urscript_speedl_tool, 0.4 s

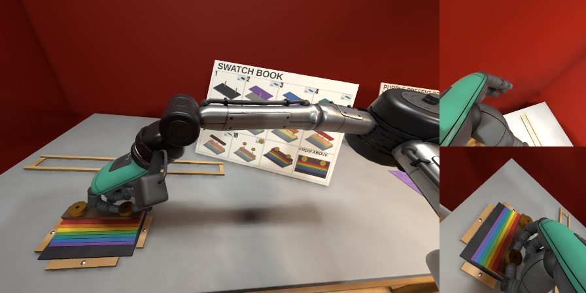R -141 287 162, 1 100 0, -99 1 -11, 8, tips 17 30 106, 18 63 107, 6 44 64, -10 41 57, -21 40 52. L -336 -78 -133, 20 36 91, 98 -10 -18, 96, tips 15 12 123, 21 -106 124, 4 -106 125, -13 -107 122, -28 -104 102. Base. Head -20 14. Camera 308, 7 57 82, 99 -13 0

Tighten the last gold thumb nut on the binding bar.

speedl(in_tool([0.001, -0.005, 0.000, 0.00, 0.02, 1.67]), a=5) # right
rq_move(255) # right
set_thumb([0.000, 0.000, 0.000]) # right
set_index([0.000, 0.000, 0.000]) # right
set_middle([0.000, 0.003, -0.004]) # right
set_ring([-0.001, 0.003, -0.002]) # right
set_little([0.000, 0.000, 0.000]) # right
speedl(in_tool([0.000, 0.000, 0.000, 0.00, 0.00, 0.00]), a=5) # left
rq_move(0) # left
set_thumb([0.000, 0.000, 0.000]) # left
set_index([0.000, 0.000, 0.000]) # left
set_middle([0.000, 0.000, 0.000]) # left
set_ring([0.000, 0.000, 0.000]) # left
set_little([0.000, 0.000, 0.000]) # left
set_base([0.000, 0.000, 0.000])
set_head([0.00, 0.00])
